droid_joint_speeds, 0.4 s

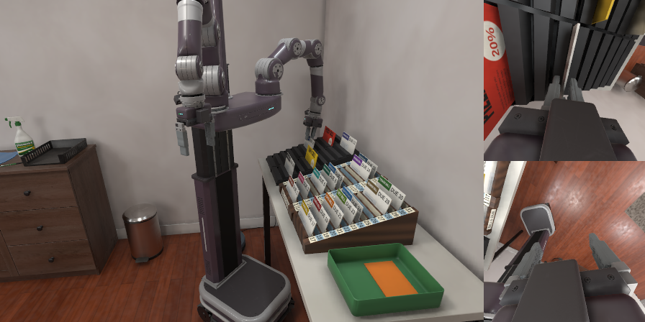R joints 55 0 27 124 0 28 -55, 214 -404 395, 0 0 -100, 0 -100 0, 94. L joints 80 58 23 91 -20 18 -107, 98 525 149, -13 -13 -98, -71 -68 18, 20. Torso joints 953. Base. Camera 862 -950 671, -61 70 -37, 77 64 -5

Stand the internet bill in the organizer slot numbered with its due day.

[0.00, 0.00, 0.00, 0.00, 0.00, 0.00, 0.00, 0.00, 0.00, 0.00, 0.00, 0.00, 0.01, 0.01, -0.01, 1.00, 0.000, 0.000, 0.000, 0.000]
